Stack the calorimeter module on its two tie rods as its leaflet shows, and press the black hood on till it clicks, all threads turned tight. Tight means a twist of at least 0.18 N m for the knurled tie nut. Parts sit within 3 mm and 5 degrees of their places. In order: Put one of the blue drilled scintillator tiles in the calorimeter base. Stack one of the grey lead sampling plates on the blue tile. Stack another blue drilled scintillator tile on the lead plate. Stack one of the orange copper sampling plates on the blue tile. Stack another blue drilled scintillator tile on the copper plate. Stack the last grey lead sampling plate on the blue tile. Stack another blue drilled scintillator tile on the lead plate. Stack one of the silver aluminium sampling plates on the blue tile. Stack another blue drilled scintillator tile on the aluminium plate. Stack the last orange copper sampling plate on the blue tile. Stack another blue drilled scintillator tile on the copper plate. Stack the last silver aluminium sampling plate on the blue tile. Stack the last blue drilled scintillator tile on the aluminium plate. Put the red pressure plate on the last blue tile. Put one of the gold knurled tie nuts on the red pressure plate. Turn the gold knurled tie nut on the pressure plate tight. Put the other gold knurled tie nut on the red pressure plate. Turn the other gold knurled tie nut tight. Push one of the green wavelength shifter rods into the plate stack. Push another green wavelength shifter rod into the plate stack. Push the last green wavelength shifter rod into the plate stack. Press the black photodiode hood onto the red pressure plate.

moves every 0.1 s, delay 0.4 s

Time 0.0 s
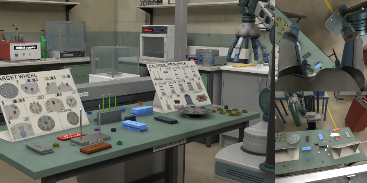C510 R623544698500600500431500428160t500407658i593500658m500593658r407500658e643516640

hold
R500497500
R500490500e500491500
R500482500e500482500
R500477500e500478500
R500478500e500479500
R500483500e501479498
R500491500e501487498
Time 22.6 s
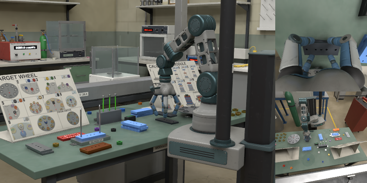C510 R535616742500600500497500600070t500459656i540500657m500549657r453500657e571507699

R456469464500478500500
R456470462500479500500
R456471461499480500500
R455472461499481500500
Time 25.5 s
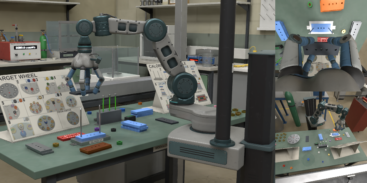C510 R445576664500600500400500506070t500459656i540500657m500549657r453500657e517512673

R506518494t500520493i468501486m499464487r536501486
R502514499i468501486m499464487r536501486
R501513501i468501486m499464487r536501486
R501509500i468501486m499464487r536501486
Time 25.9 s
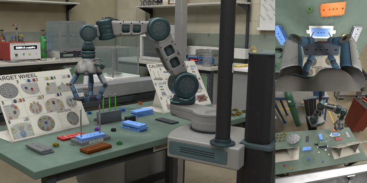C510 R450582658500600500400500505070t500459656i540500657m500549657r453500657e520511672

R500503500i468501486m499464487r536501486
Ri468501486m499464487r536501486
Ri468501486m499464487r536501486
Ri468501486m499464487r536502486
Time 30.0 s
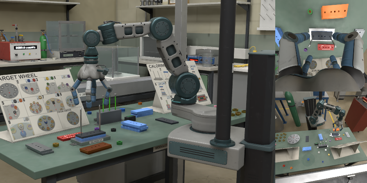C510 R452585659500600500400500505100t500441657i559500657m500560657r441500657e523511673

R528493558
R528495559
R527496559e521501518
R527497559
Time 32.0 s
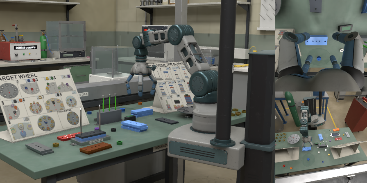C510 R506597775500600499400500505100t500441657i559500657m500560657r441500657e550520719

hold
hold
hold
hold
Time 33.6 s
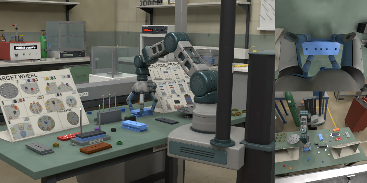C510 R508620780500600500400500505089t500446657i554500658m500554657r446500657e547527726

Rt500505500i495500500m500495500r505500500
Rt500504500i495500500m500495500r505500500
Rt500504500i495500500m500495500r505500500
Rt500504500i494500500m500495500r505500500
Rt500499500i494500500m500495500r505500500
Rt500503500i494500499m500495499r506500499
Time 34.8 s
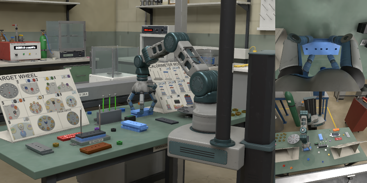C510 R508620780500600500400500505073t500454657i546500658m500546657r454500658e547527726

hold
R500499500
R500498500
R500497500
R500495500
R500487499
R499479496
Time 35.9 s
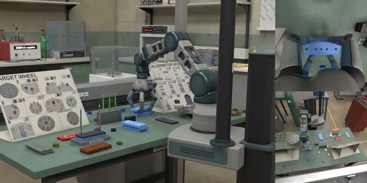C510 R508616780500600500400500505071t500456656i544500657m500545657r455500657e547526725

R485464446e510481467
R482467444
R479471443
R476474442
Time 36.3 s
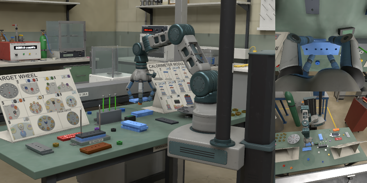C510 R505601766500600501400500505070t500456656i544500657m500545657r455500657e551518715

R474477442
R471480442
R470483442
R468485442
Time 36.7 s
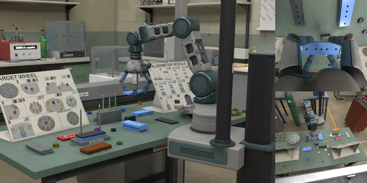C510 R497588743500600501400500506070t500456656i544500657m500545657r455500657e554510701

R467487443
R466488444
R465489444
R464491444
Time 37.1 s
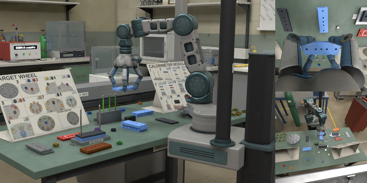C510 R485579718500600501400500505070t500456656i544500657m500545657r455500657e552507692

R462493445e465506486
R461495447e462509485
R461498450
R462501454
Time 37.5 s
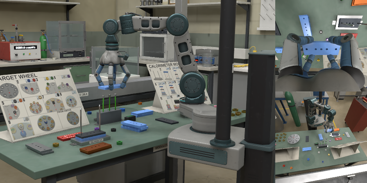C510 R470574694500600501400500505070t500456656i544500657m500545657r455500657e543507686

R470504465
R480506479500501501500
R490506491
R496505496
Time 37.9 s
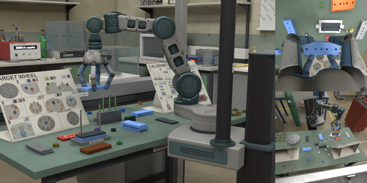C510 R453573672501600500400501505070t500456656i544500657m500545657r455500657e527510679

R499502499
hold
hold
hold
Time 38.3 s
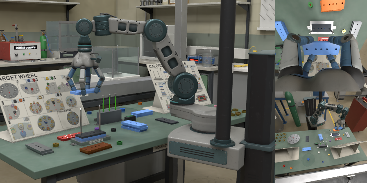C510 R445575664500600500400500506070t500456656i544500657m500545657r455500657e517513673

R506506494
R512514487
R515521485
R513523487
R508521492
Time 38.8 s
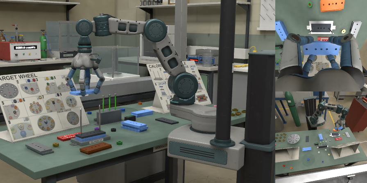C510 R445575664500600500400500506070t500456656i544500657m500545657r455500657e517513673

R503517497
R501515500499499500500
R500513501
R500507500
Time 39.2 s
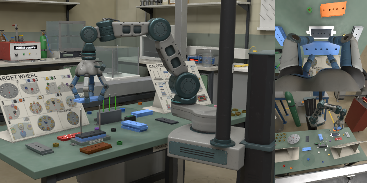C510 R450584658500600501400500506070t500456656i544500657m500545657r455500657e521512672

hold
hold
R500500501
hold
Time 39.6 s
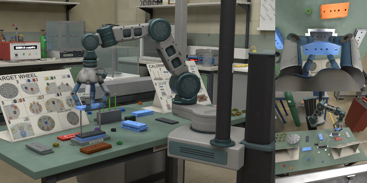C510 R451590658500600500400500505070t500456656i544500657m500545657r455500657e520512673

hold
R500510500
R500522500
R500533500
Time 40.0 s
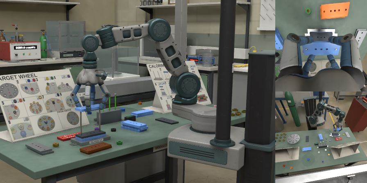C510 R451591658500600500400500505070t500456656i544500657m500545657r455500657e520512673

R500538500
R500538500
R500534500
R500525500
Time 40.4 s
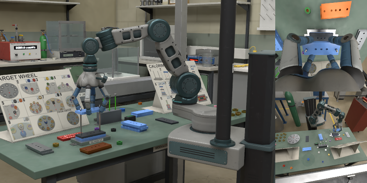C510 R451596658500600500400500506070t500456656i544500657m500545657r455500657e519513673

R501516500
R501507500
R500502500
hold
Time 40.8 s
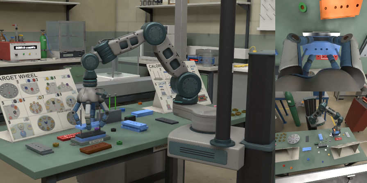C510 R451610657500600500400500505070t500456656i544500657m500545657r455500657e515516672

hold
hold
Rt500507499i488500497m500487497r512500497
Rt500501500i499500500m500501500r499500500
Rt500498500i502500500m500502500r498500500
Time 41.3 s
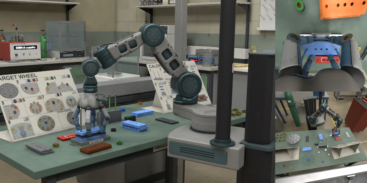C510 R451616657500600500400500505071t500455656i544500657m500545657r455500657e514518671

Rt500496500i504500500m500504500r496500500
Rt500489500i512500500m500510500r490500500
Rt500485501i516500500m500514500r485500500
Rt500490501i511500500m500510500r489500500
Rt500497500i504500500m500505500r495500500
Rm500501500
hold
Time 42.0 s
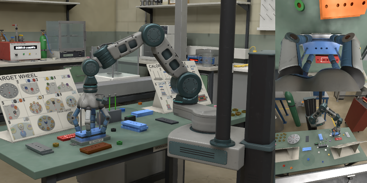C510 R451616657500600500400500505082t500450657i550500657m500550657r450500657e514518671

R500495500
R500486500
R500473500
R500461500
R500454501
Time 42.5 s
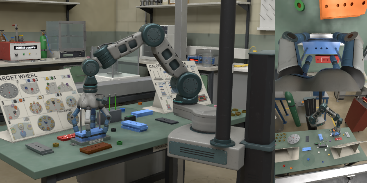C510 R451616657500600500400500505100t500441657i560500658m500560657r440500657e514518671

R500452501e509493502
R500458500e507497502
R500470500
R500483500
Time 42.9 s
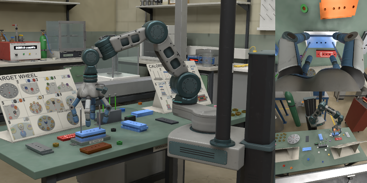C510 R451603657499600500400499505100t500441657i560500658m500560657r440500657e517515672

R500493499
hold
R500500500
hold
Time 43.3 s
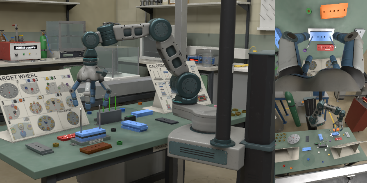C510 R451587658499600500400499505100t500441657i560500658m500560657r440500657e521512673

hold
R499500501
R498500502
R496499503e497498498
R495499504e495495496
R494499505e495495495
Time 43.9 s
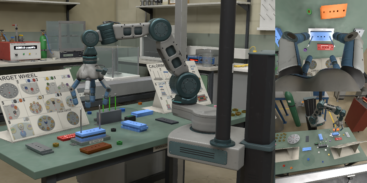C510 R451586657500600500400500505100t500441657i560500658m500560657r440500657e521512673

R494499506e494495494
R493498505e494495492
R494499504e495495489
R496500502e496495487
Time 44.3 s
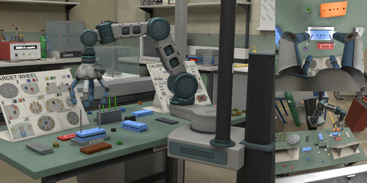C510 R449586659500600500400500505100t500441657i560500658m500560657r440500657e520511672

R498499501e498494484
R500499500e499494482
R502500497e501496481
R504501496e503496480
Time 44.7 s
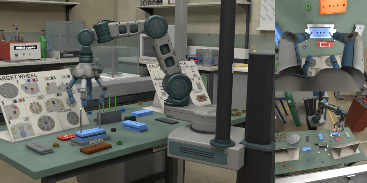C510 R446585661500600499400500505100t500441657i560500658m500560657r440500657e518509669

R506501496e504497480
R507501495e505497481
R507501494e505498483
R507501495e505498485
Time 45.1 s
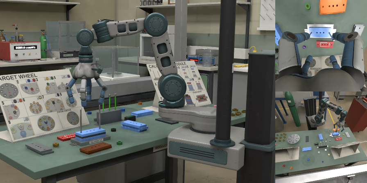C510 R446585661500600499400500505100t500441657i560500658m500560657r440500657e518507662

R506501496e504499488
R504501497e503499492
R502500499
hold
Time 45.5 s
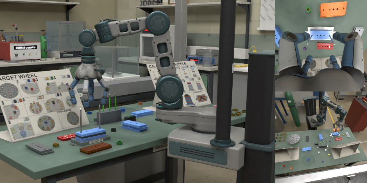C510 R449586658500600499400500505100t500441657i560500658m500560657r440500657e520506654

hold
hold
R503493493
R506486485
R512483471500499500500
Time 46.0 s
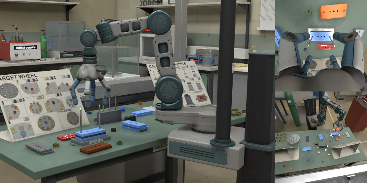C510 R451586657500600500400500505100t500441657i560500658m500560657r440500657e521505651

R518487459500498499500
R521498452
R521511452500498500500
R516528460500498500500
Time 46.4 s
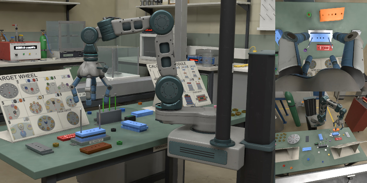C510 R453582653500600500400500505100t500441657i560500658m500560657r440500657e523505650

R509542470500498500500
R499549481500497500500
R492548489
R491538496499498500500
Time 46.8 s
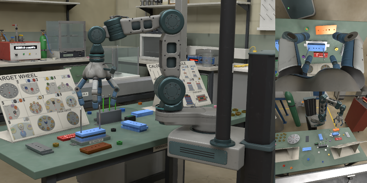C510 R460582636500600500400500503100t500441657i560500658m500560657r440500657e531504643

R494525500
R497512502
R499504501
hold
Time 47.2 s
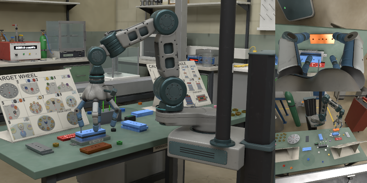C510 R460604626500600501400500499100t500441657i560500658m500560657r440500657e524505639

hold
hold
hold
R500509499t500502500i497500500m500497500r503500500
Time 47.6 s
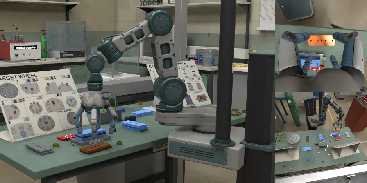C510 R459608626500600500400500499100t500441657i560500658m500560657r440500657e519505638

R500520498t500508500i488500499m500488499r512500499
R500529498t500503500i496500500m500496500r504500500
R501531499t500510499i486500498m500486498r514500498
R501525500t500499501i502500501m500502501r498500501
R501516500t500498501
R500507500i506500501r494500501
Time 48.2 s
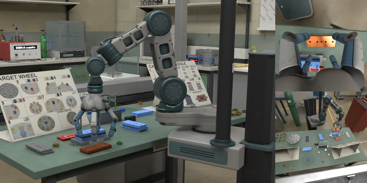C510 R459611626500600500400500499097t500442657i558500658m500558657r441500657e517506638

R500502500i503500500
hold
hold
Rt500505500i495500500m500495500r505500500
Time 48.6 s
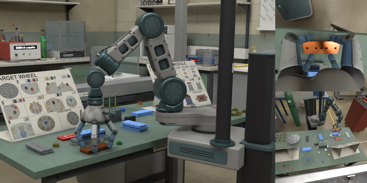C510 R459623625500600500400500499086t500447658i552500658m500552657r448500657e510508636

hold
Rt500505500i495500500m500495500r505500500
Rt500505500i494500500m500494500r505500500
Rt500506500i494500500m500499500r505500500
Rt500506500i494500500r500500499
Rt500504498i493500498m500491498r508500498
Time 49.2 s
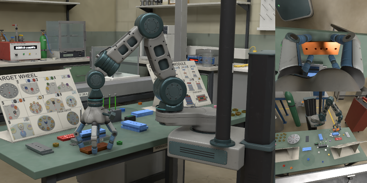C510 R459624625500600500400500499084t500449658i552500658m500551658r448500658e510508636

Rt500511496i481500494m500476493r522500494
Rt500519493i470500489m500464488r534500489
Rt500520493i468500488m500464487r535500488
Rt500519494
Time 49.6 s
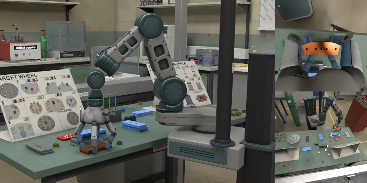C510 R459624625500600500400500499077t500454658i547500658m500549658r451500658e510508636

hold
Ri470501488r533501488
Ri470501488m499466487r533501488
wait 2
R501498500
R501496500
R500489500i470501488m499466487r533501488
R500479500i470501488m499466487r533501488
R502465501i470501488m499466487r533501488
R504449503500501500500i470501488m499466487r533501488
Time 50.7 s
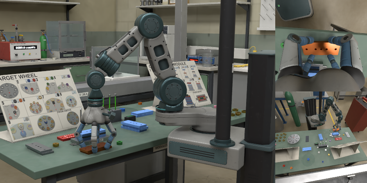C510 R459624625500600500400500499069t500457656i543500657m500546657r454500657e510508636

R504439508500502500500i470502488m499466487r533502488
R502437513i470502488m498466487r533502488
R497439521500502499500i470502488m498466487r533502488
R492442530i470502488m498466487r533502488
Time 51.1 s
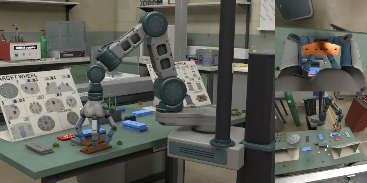C510 R459615625500600500400500499069t500457656i543500657m500546657r454500657e516506637

R487450539500502500500i470502488m498466487r533502488
R482460547500502500500i470502488m498466487r533502488
R477473551500502500500i470502488m498466487r533502488
R473487553500502500500i470502488m498466487r533502488
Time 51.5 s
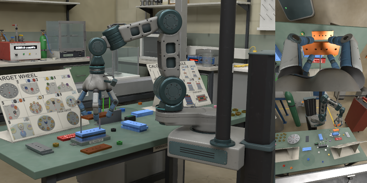C510 R460593629500600500400500500069t500457656i543500657m500546657r454500657e529504642

R476499545501502500500i470502488m498466487r533502488
R482506531501502500500t500518495i470502488m498466487r533502488
R489508516i470502488m498466487r533502488
R495506507i470503488m498466487r533503488
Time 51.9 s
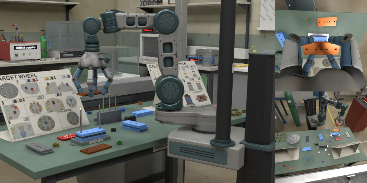C510 R453573649500600499400500503069t500457656i543500657m500546657r454500657e525505648

R499503502i470503489m498466487r533503488
Ri470503489m497466487r533503488
Ri470503489m497466487r533503488
R500499500i470503489m497465487r534503488
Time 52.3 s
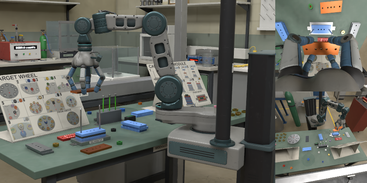C510 R445574663501600500400501506069t500457656i543500657m500546657r454500657e516506654

Ri470503489m497465487r534503488
R502500499i470503489m497465487r534503488
R507505493i470503489m497465487r534503488
R512512487i470503489m497465487r534503488
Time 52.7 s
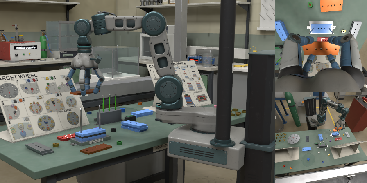C510 R445576664500600500400500506069t500457656i543500657m500546657r454500657e516506654

R514519484i470503489m497465487r534503488
R513523485i470503489m497465487r534503488
R509520491i470503489m497466487r534503488
R504516497i470503489m497466487r534503488
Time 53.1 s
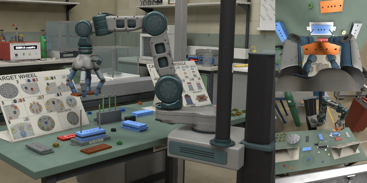C510 R447578662500600500400500506069t500457656i543500657m500545657r454500657e517506654

R501513500i470503489m497465487r534503488
R500512500i470503489m497465487r534503488
R500507500t500518495i470503489m497465487r534503487
Ri470503489m497466487r534503487
